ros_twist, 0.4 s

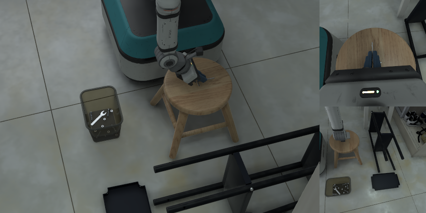R 466 20 279, 3 64 -77, 100 -2 2, 3. Camera 1569 -505 1840, -54 18 -82, 29 96 1

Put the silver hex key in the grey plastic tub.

twist: {linear: {x: 0.119, y: -0.016, z: 0.098}, angular: {x: -0.21, y: -0.17, z: -0.71}}
gripper: {position: 0.000}
